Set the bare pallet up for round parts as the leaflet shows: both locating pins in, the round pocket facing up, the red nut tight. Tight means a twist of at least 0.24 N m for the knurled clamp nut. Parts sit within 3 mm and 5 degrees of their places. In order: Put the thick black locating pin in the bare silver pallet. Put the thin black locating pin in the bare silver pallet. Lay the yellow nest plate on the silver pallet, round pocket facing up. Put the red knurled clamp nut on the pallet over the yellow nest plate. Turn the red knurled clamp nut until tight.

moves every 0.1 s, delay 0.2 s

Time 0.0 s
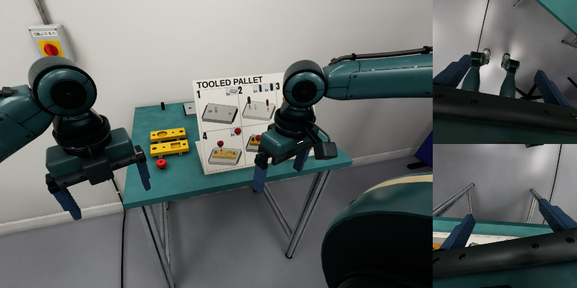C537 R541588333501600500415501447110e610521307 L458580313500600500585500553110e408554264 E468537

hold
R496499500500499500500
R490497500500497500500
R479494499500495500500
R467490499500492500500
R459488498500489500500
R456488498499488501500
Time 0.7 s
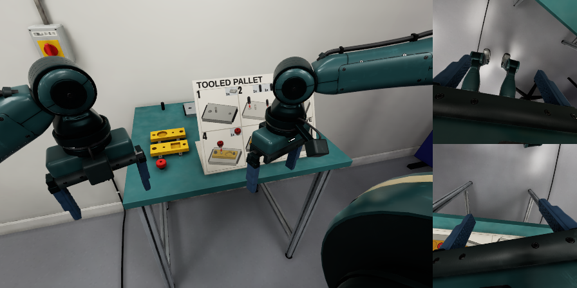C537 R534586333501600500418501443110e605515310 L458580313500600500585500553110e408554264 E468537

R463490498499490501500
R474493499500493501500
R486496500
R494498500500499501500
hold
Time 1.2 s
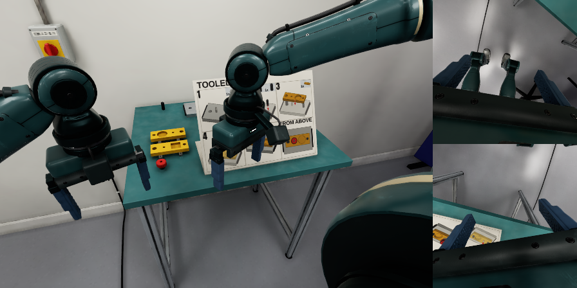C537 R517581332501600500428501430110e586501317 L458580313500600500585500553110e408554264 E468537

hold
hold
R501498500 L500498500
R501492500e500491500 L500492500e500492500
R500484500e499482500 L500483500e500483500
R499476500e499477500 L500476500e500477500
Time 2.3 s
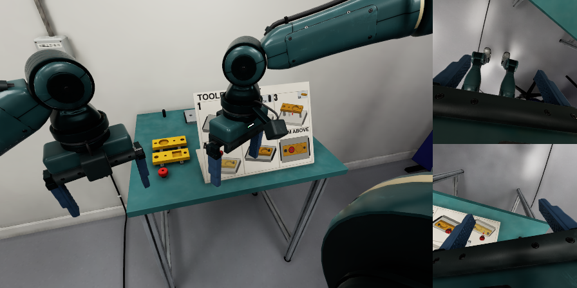C537 R516579332500600500429500430110e585501317 L458579313500600500585500553110e408554264 E468537

R500478500e500478500 L501478500e500478500
R500481500e499479501 L500482500e500480500
R500489500e498484502 L500489500e499486499
hold
hold
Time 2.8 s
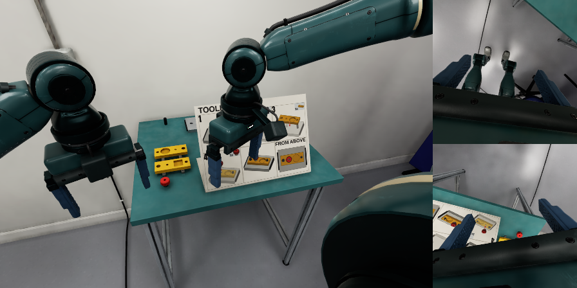C537 R516580332500600500429500430110e585501317 L458580313500600500585500553110e408554264 E468537

hold
hold
hold
B500499501
B500497504
B500494508
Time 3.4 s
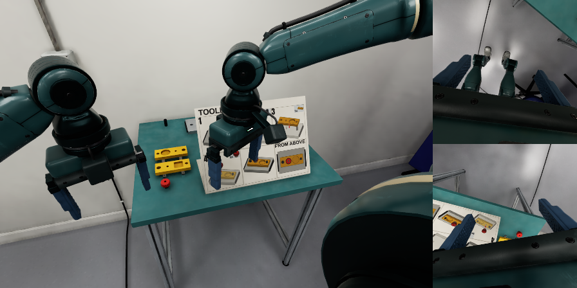C537 R516580332500600500429500430110e585500317 L458580313500600500585500553110e408554264 E468537

B501491513
B501487518
B501484522
B502481526
B502478530
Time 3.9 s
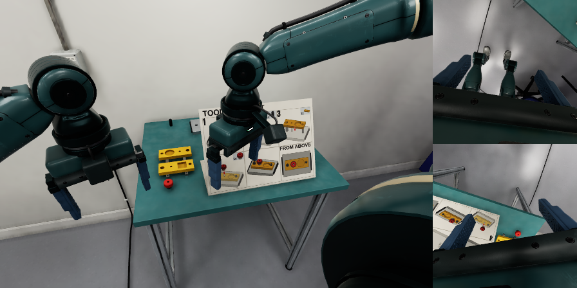C537 R516580332500600500429500430110e585500316 L458580313500600500585500553110e408554264 E468537

B502475534
B502472538
B503470541
B504468544
B504466546
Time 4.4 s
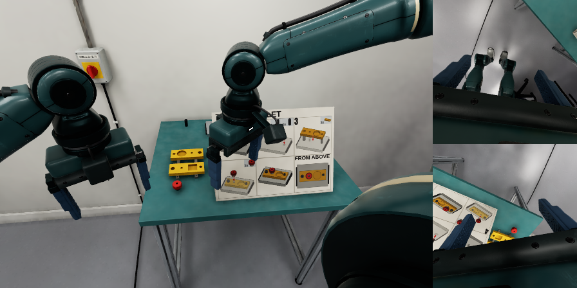C537 R516580332500600500429500430110e585500315 L458580313500600501585500553110e407554264 E468537

B504465549
B504463551
B504462553
B504460555
B504460556
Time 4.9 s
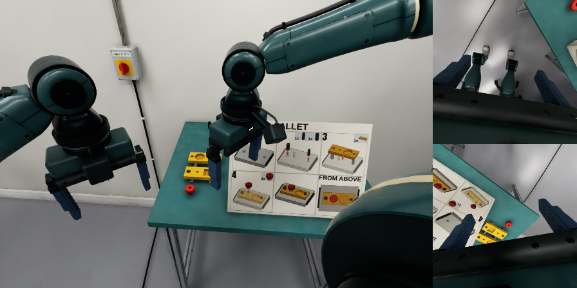C537 R516580332500600500429500430110e585500315 L458580313500600501585500553110e407554265 E468537

B505459556
B505459556
B505459556
B504460556
B504460555
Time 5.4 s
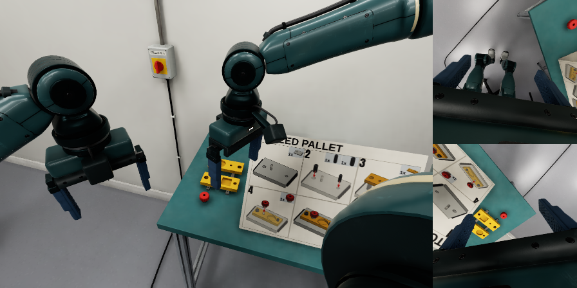C537 R516580332500600500429500430110e585500315 L458580312500600500585500553110e407554264 E468537

B504461554
B504462552
B504464550
B504465548
B504467546
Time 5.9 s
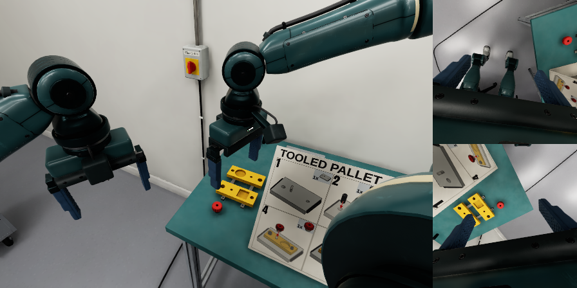C537 R516580332500600500429500430110e585500315 L458580312500600500585500553110e407554264 E468537

B503469543
B502472539
B502474535
B502477532
B502479529
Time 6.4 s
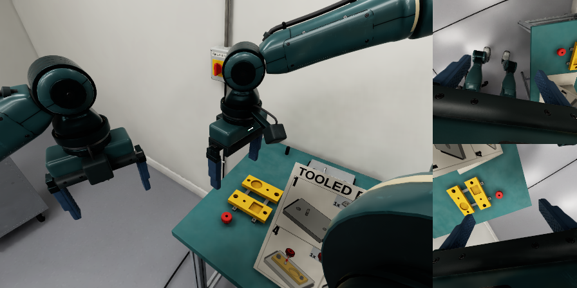C537 R516580332500600500429500430110e585500316 L458580312500600500585500553110e407554264 E468537

B502482524
B501486520
B501489515
B500492511
B500495506
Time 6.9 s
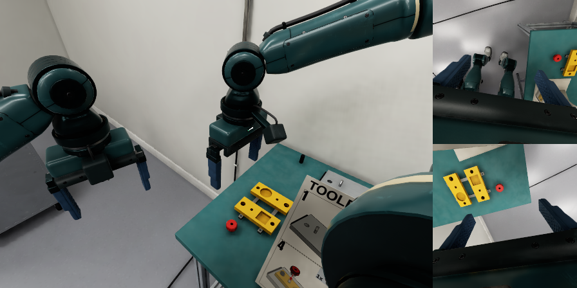C537 R516580332500600500429500430110e585500316 L458580312500600500585500553110e408554264 E468537

hold
hold
hold
hold
hold
